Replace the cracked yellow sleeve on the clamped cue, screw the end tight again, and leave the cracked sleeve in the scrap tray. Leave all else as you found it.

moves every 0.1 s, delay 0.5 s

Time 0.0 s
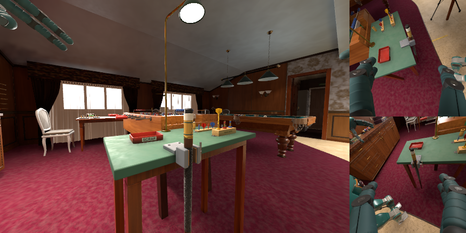C503 R576468296426554541560524576126t500425646i512574647m488574647e639492226 L433462311560569541528530409126t500575645i512426647m488426647e365441223 E500503

hold
R500497500 L500497500e501496499
R500490499e500491500 L500490499e501488497
R500481498501500500500e500483499 L500481498501500500500e501479495
R500475499e500477499 L500474498e501475496
R500473499501500500500e500474499 L500472499501500500500e500476499
R500475499e500475498 L500475499e499477499
R500477499e500476496 L500477499e499476498
R500478500e500475495 L500478500e499477499
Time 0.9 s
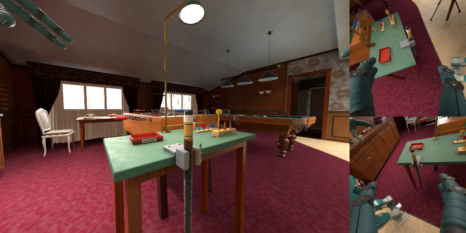C503 R576465296426553541560524577126t500425646i512574647m488574647e639490226 L433458310560568542528530409126t500575645i512426647m488426647e365438222 E500503

R500481500e500476494 L500481500e498479500
R500484501e499478494 L500484501e498481501
R500489502e499480493 L500489502e497483503
R501497503498500500500e499487494 L500499504498500500500e497491505
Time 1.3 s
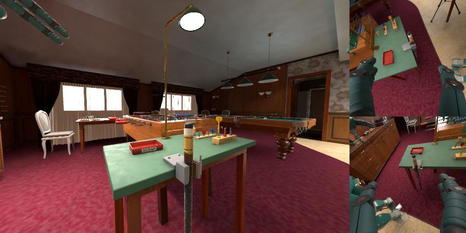C503 R578462293426553542560523577126t500425646i512574647m488574647e640489223 L435455307560568542528531409126t500575645i512426647m488426647e367438219 E500503

R501503503 L500504503
L500505502
hold
hold
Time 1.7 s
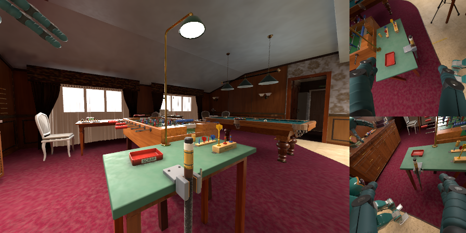C503 R577470291426553542560523577126t500425646i512574647m488574647e638492218 L434463306560568542528531409126t500575645i512426647m488426647e364443218 E500503

hold
B500499501
B501497503
B503494505
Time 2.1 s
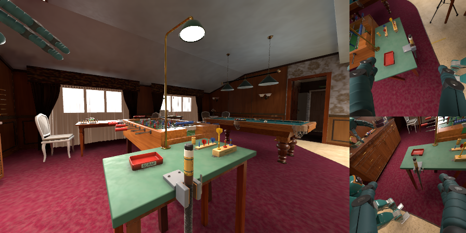C503 R576476287426554540560524577126t500425646i512574647m488574647e638496213 L433469301560569541528530409126t500575645i512426647m488426647e364447214 E500503

B504491508
B505488511
B506485514
B507483516
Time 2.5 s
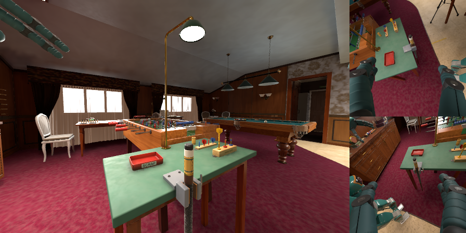C503 R576475288426554540559524577126t500425646i512574647m488574647e638496214 L433469301560569541529530409126t500575645i512426647m488426647e364447214 E500503

B508480519
B509478521
B510475523
B511473525
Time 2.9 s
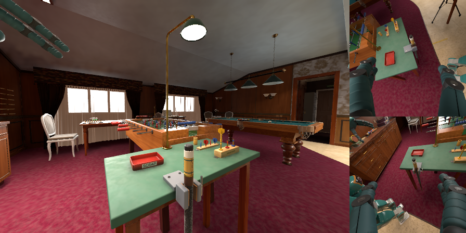C504 R580476293426554540559524577126t500425646i512574647m488574647e643496220 L437469306560569541529530409126t500575645i512426647m488426647e369447219 E500503

B512471527
R500500500 B513469529
B514467531
B515466532
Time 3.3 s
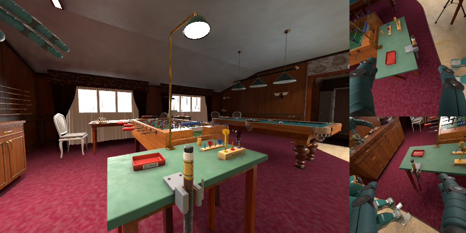C503 R578476293425554539558524578126t500425646i512574647m488574647e641497221 L434470304559569542530530409126t500575645i512426647m488426647e367448216 E500503

B515465533
B516464534
B516463535
B516462536
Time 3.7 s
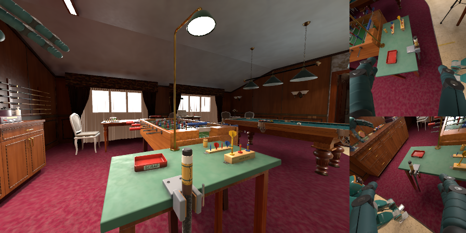C503 R577472298425554539558524578126t500425646i512574647m488574647e640493225 L433466309559569542530530409126t500575645i512426647m488426647e366444221 E500503

B516462536
B517462536
B517462536
B517462536
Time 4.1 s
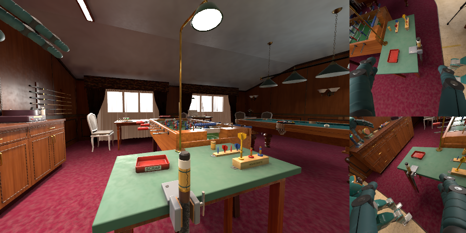C504 R582476298424554537556524579126t500425646i512574647m488574647e646496224 L439469306558569544532530410126t500575645i512426647m488426647e372448216 E500503

B516462536
B516463535
B515464534
B515465533
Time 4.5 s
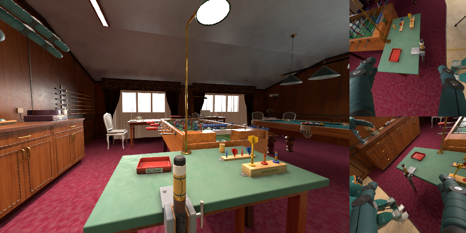C503 R577476298424554538556524579126t500425646i512574647m488574647e640497224 L434470306558569544532530410126t500575645i512426647m488426647e366448217 E500503

B514466531
B514468530
B513469529
B512471527
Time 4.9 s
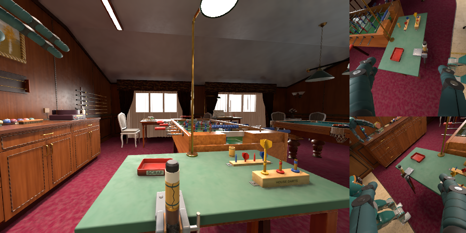C503 R581481295425554539557524578126t500425646i512574647m488574647e645501223 L438474305559569543531530410126t500575645i512426647m488426647e371452216 E500503

B511474525
B510476523
B509478520
B508480518
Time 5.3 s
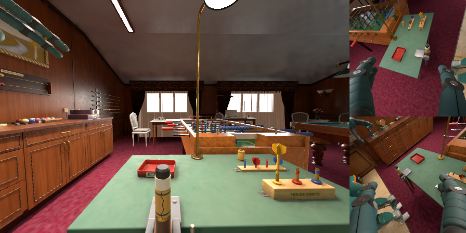C504 R583476291425554539558524578126t500425646i512574647m488574647e646497218 L439470302559569542530530409126t500575645i512426647m488426647e372448213 E500503

B507483516
B506486514
B505489511
B503491508
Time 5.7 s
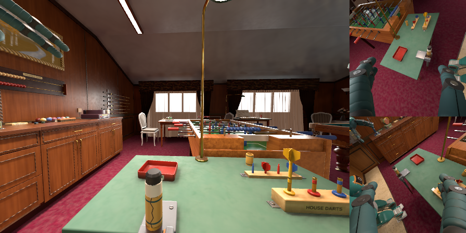C503 R581475295425554539558524578126t500425646i512574647m488574647e644496222 L437469305559569542530530410126t500575645i512426647m488426647e370447217 E500503

B502494505
hold
hold
hold
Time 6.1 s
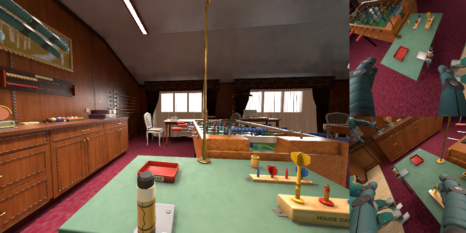C503 R580472288426554541560524577126t500425646i512574647m488574647e641493214 L437466302560569541528530409126t500575645i512426647m488426647e367444215 E500503

hold
hold
hold
E496512
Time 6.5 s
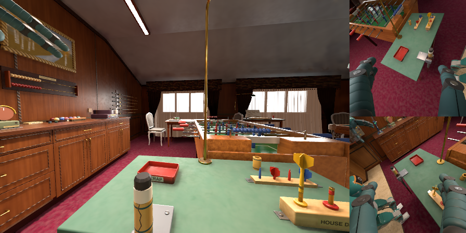C503 R579472287426554541560524576126t500425646i512574647m488574647e640493213 L436466302560569541527530409126t500575645i512426647m488426647e366444216 E500503

E489538
E480568
E475588
E475588
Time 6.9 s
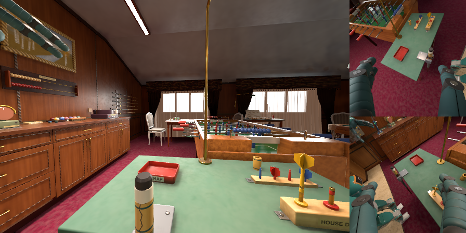C503 R579472287426554541560524576126t500425646i512574647m488574647e641493213 L436466302560569541527530409126t500575645i512426647m488426647e367444216 E500503

E481565
hold
hold
hold
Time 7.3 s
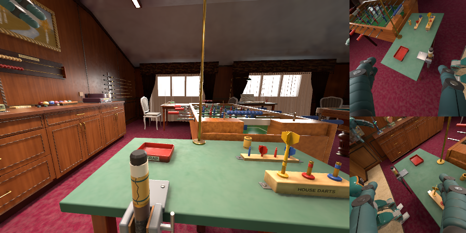C511 R576474292424554537556524579126t500425646i512574647m488574647e641495221 L432468300558569544532530410126t500575645i512426647m488426647e367446210 E496517

hold
hold
hold
R498501500t500501500i500499500m500499500 L501501500t500499500i500501500m500501500
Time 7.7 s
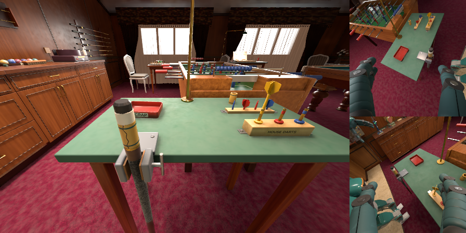C529 R574466304421554531549524584126t500425646i512574647m488574647e645487239 L430460299554569549540530413126t500575645i512426647m488426647e373438203 E492529

R491508501501497500500t500509500i500491500m500491500 L509507500498500503500t500491500i500509500m500509500
R481516502502493499500t500512500i500488500m500488500 L518514501495500505500t500488500i500512500m500512500
R471525504503489499500t500511500i500489500m500489500 L527521502492500508500t500489500i500511500m500511500
R463532506505486499500t500508499i500490499m500490499 L534525502490499510500t500491500i500511500m500511500
R460535506505485499500t500507500i500489500m500489500 L538528503490499512500t500493500i500511500m500511500
R459535505505485499500t500506500i500489500m500489500 L539529502489500512500t500494500i500511500m500511500
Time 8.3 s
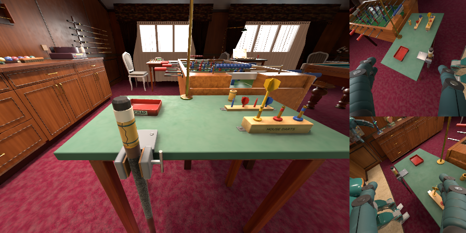C529 R571467304421553529547524585126t500427646i512571647m488571647e645487240 L431461298552570548540530413126t500573646i512428647m488428647e373438204 E492530

R459535504505485499500t500506500i500488500m500488500 L540530501489500512500t500494500i500511500m500511500
R459535504505485499500t500507500i500489500m500489500 L539531501489499512500t500494500i500511500m500511500
R459535505505485499500t500507500i500489500m500489500e476522533 L539531502489499512500t500493500i500511500m500511500
R458535506505485499500t500508500i500488500m500488500e471525533 L539530502489499512500t500492500i500511500m500511500
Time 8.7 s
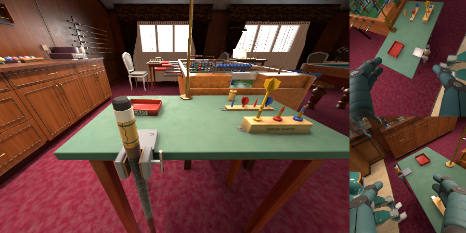C529 R558478306417553518532518593102t500439646i512558647m488558647e642490246 L442470299543581539537524410102t500561646i512441647m488441647e372449227 E492530

R458535505505485499500t500509500i500490500m500490500 L539531501489500512500t500491500i500511500m500511500
R459535504505485499500t500509500i500495500m500495500 L538530501490500512500t500491500i500505500m500505500
R460535504504485498500t500509500i500496500m500496500 L533532501490500511500t500491500i500505500m500505500
R462531504504487498500t500509500 L526531501491500509500t500491500
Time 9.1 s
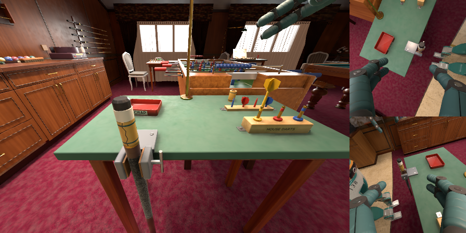C529 R540494307416554502510511599081t500447646i512545647m488545647e634497259 L459484299527593525534515407082t500554646i512454647m488454647e384453255 E492530

R471524503504490499500t500503499i500495499m500495499 L515528501494499506500t500498499i500504499m500504499
R481516502503493500500t500514497i500488497m500488497 L505522500497500504500t500487498i500512498m500512498
R490507501t500502500i500498500m500498500 L500512499498500502500t500497500i500502500m500502500
R497503500t500512498i500494499m500494499 L500504499t500487498i500507499m500507499
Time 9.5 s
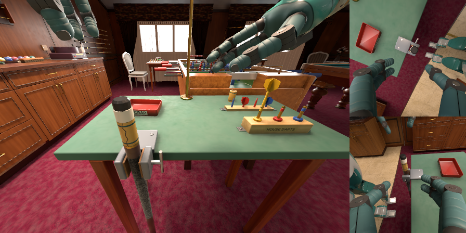C529 R522510308418555486486504599061t500457646i512535647m488535647e619507272 L475497300509599509533505406062t500544646i512464647m488464647e404456275 E492530

Rt500497501i500506501m500506501 Lt500502501i500494501m500494501
Ri500505501m500505501 Lt500502500
Rt500495501
hold
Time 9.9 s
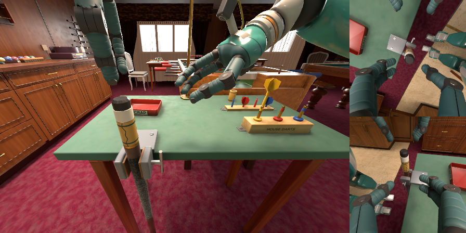C530 R510519309421557477472500596044t500467644i512528645m488528645e610510277 L480508300500600500533500406046t500534645i512472646m488472646e411460279 E492530

Li500499500m500499500
hold
L500502500t500496500i500504500m500504500
L501510500i500504499m500504499
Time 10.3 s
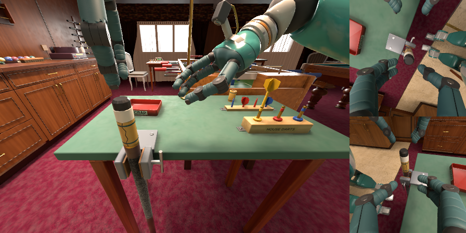C530 R508516308421557477472500596047t500467645i512531646m488531646e608508276 L478506299500600500533500406047t500533645i512469647m488469647e408458278 E492530

L501520499501500500500t500485497i500512498m500512498
L501523499t500496499i500503499m500503499
L501521499t500486496i500511498m500511498
L501512499t500505502i500497501m500497501
L501504499
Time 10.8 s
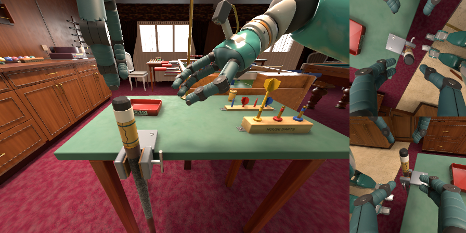C529 R510519309421557477472500596049t500466645i512532647m488532647e610510277 L480509300500600500533500406047t500532645i512468647m488468647e410461279 E492530

Lt500509503
Lt500504501
L500500500500500499500t500496500i500504500m500504500
Lt500487499i500511500m500511500
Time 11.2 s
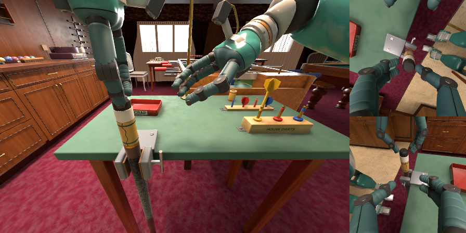C529 R510519309421557477472500596049t500466645i512532647m488532647e611510277 L481519299500600500533500406027t500522643i512478645m488478645e410466279 E492530

L500500500500499500500i500511500m500511500
Lt500489500i500511500m500511500
L500500501500497500500t500494497i500503498m500503498
L499500501500488500500t500482491i500510495m500511495e499496500
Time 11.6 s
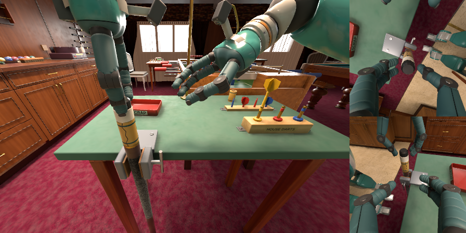C529 R510519309421557477472500596049t500466645i512532647m488532647e610510277 L481519299500600500533500406040t500530646i512473646m488473646e410466279 E492530

L499500501500476500500t500470483i500518491m500520490
L500499502500462500500t500469483i500519491m500521490
L499499502500451500500t500468483i500522491m500524490
L499498502500446499500m500523490
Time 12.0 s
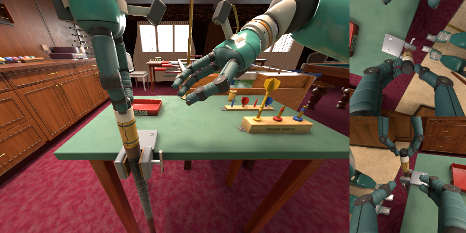C529 R510519309421557477472500596049t500466645i512532647m488532647e610510277 L481519299500600500534500406021t500521646i512483647m488482647e410466279 E492530

L499498501500444499500
L499499501500444500500
L499499501500444500500
L499499501500445499500
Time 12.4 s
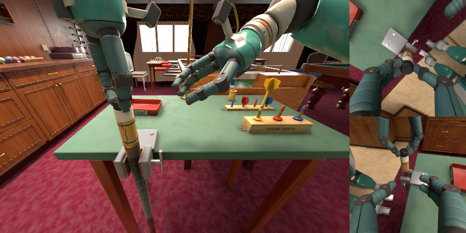C530 R508516308421557478472500596049t500466645i512532647m488532647e608507276 L479516298500600500571500429018t500518644i512484645m488483645e408462278 E492530

L499499501500445499500e499496499
L500499500500445499500
L500499500500445499500
L500499500499445499500
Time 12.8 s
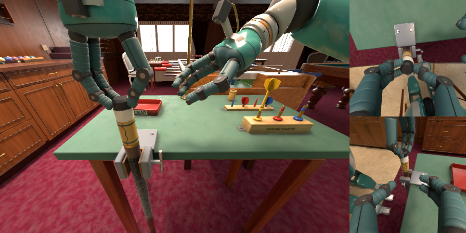C530 R508516308421557478472500596049t500466645i512532647m488532647e608507276 L479516298500600500600500505018t500518644i512484645m488483645e408462278 E492530

L500499500499445499500
L500499500500445499500
L501499500501445499500
L501499500500445499500e500495500
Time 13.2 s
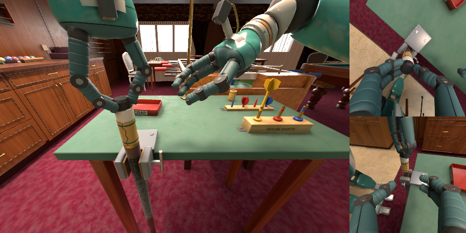C529 R510519309421557477472500596049t500466645i512532647m488532647e610510277 L481519299500600501564500577018t500518644i512484645m488483645e410465279 E492530

L501499500500445499500
L501499500500445499500
L502499500500445499500
L502499501500445500500
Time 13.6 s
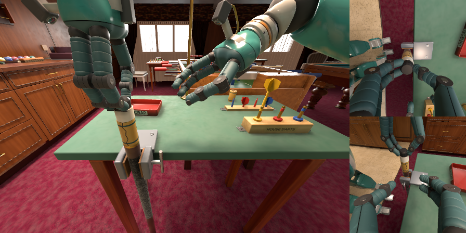C529 R510519309421557477472500596049t500466645i512532647m488532647e611510277 L480519299500600500486500599018t500518644i512484645m488483645e410465279 E492530

L502499501500449500500
L502499501500468500500
hold
hold
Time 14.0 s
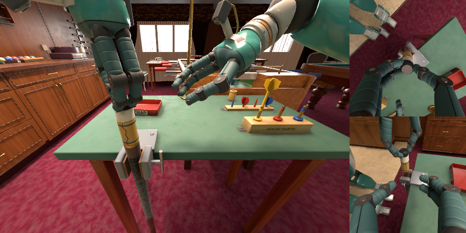C529 R510519309421557477472500596049t500466645i512532647m488532647e611510277 L480519299500600500417500556018t500518644i512484645m488483645e409463279 E492530

hold
Lt500483493i500512496m500512496
L501499502501501500500t500499500i500501500m500501500
L501499502501502500500t500501500i500499500m500499500
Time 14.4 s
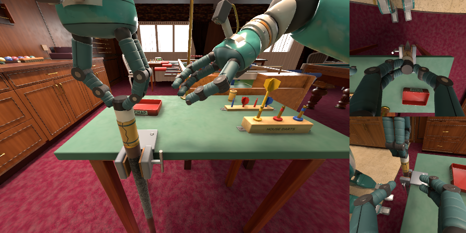C529 R510519309421557477472500596049t500466645i512532647m488532647e611510278 L480519299500600500400500500018t500518644i512484645m488483645e410463279 E492530

L501499502501503500500t500502500i500497500m500497500
L501500501500509500500t500502499i500496500m500496500
L500500500500518500500t500505499i500493500m500493500
L500500500500534500500t500506500i500492501
L500500500500548501500i500494501m500495501
L500500500500553501500
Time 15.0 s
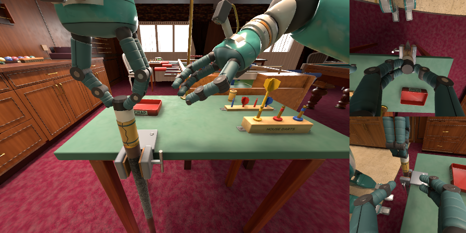C529 R510519309421557477472500596049t500466645i512532647m488532647e611510278 L480519299500600500400500502023t500522645i512482646m488482646e410463279 E492530

L500500500501554500500
L500500500501554500500m500499500
L500500500500554501500e500498500
L500500500500555501500
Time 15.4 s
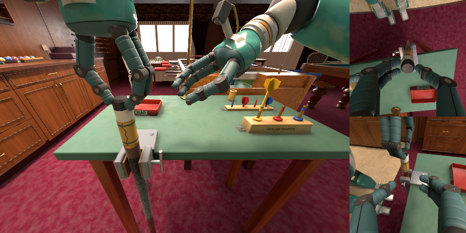C529 R510519309421557477472500596049t500466645i512532647m488532647e611510277 L480518299500600500412500548035t500527645i512475646m488475646e410464279 E492530

L500500500501555501500
L500500500501554501500
L500500500500554500500
L500500500500554500500
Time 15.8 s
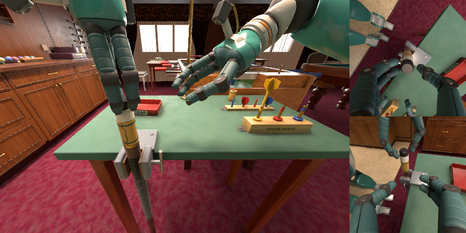C530 R508516308421557478472500596049t500466645i512532647m488532647e608507276 L478516298500600500475500597037t500528645i512474647m488474647e408461278 E492530

L500500500500554501500
L500500500501555501500
L500500500501555501500
L500500500500554501500
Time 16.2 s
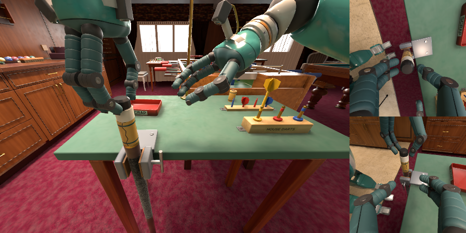C530 R508516308421557478472500596049t500466645i512532647m488532647e608508276 L478516298500600501545499589038t500528645i512474647m488473646e408462278 E492530

L500500500500554500500
L500500500500554500500
L500500500501555501500
L500500500501555501500
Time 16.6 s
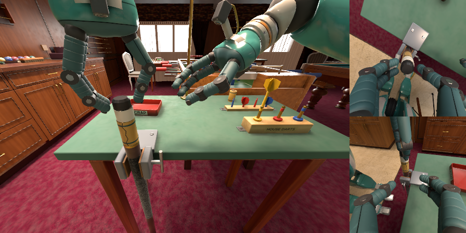C529 R510519309421557477472500596049t500466645i512532647m488532647e610510277 L481519299500600501596500527038t500528645i512474647m488473646e410465279 E492530

L500500500500554500500
L500500500500554500500
L500500500500554501500e500497500
L500500500500554501500
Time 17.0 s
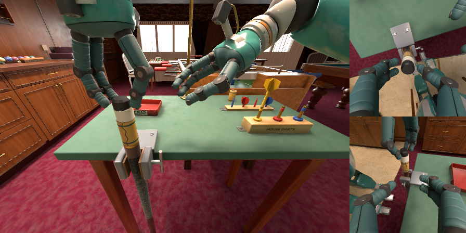C530 R508516308421557478472500596049t500466645i512532647m488532647e608508276 L478516298500600500585500448038t500528645i512474647m488473646e408463278 E492530

L500499500500555500500
L500500500501555500500
L500500500501554501500
L500500500500554501500
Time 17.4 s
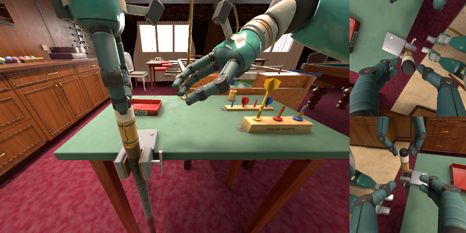C530 R508516308421557478472500596049t500466645i512532647m488532647e608508276 L478516298500600500520500402038t500528645i512474647m488473646e408463278 E492530

L500500500500551501500
L500500500500532500500
L500500500500511500500
hold
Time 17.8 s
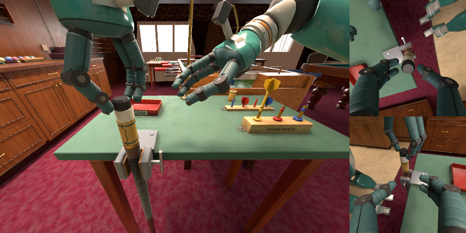C530 R508516308421557478472500596049t500466645i512532647m488532647e608508276 L478516298501600501442501419038t500528645i512474647m488473646e408463278 E492530

hold
Lt500497500i500504500m500504500
L500500500500499500500t500489500i500512500m500512500
L500500500500498500500i500512500
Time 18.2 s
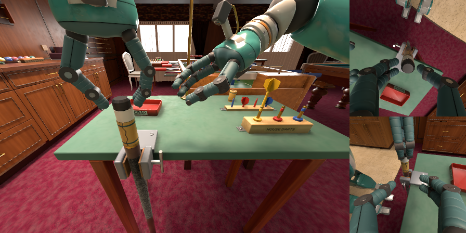C530 R508516308421557478472500596049t500466645i512532647m488532647e608508276 L478516298500600500406500465038t500528645i512474647m488473646e408464278 E492530

L500500500500497500500t500489500i500507500m500510500
L501500500500488500500t500494498i500504498m500503498
L501500500500477500500t500482491i500513493m500511494
L501501500500463499500t500471484i500523489m500520490
L501500500500452499500t500470483i500523489m500520491
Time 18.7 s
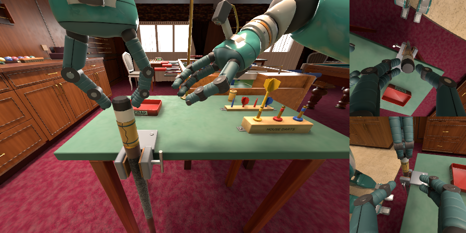C529 R510519309421557477472500596049t500466645i512532647m488532647e610510277 L480519299500600500407500464023t500521646i512481647m488481647e410466279 E492530

L501499500500447499500t500468483i500525489m500522491
L501499501500445499500e500496500
L501499501500445499500
L501499501500445499500
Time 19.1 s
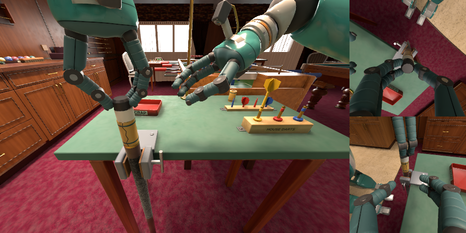C529 R510519309421557477472500596049t500466645i512532647m488532647e611510277 L480519299500600500424500435018t500519645i512483646m488485645e410467279 E492530

L501499502500445499500
L501499502500446499500
L501499502500446499500
L501499502500445499500
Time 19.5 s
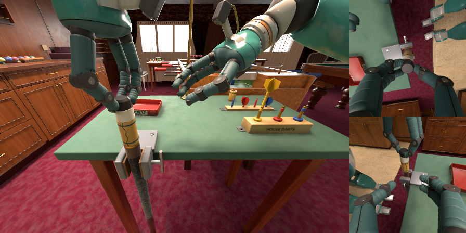C529 R510519309421557477472500596049t500466645i512532647m488532647e611510277 L480519299500600500495500400018t500519644i512483646m488485645e410466279 E492530

L501499502500445499500e500496500
L500500503500445499500
L500500503500445499500
L500500502500445499500
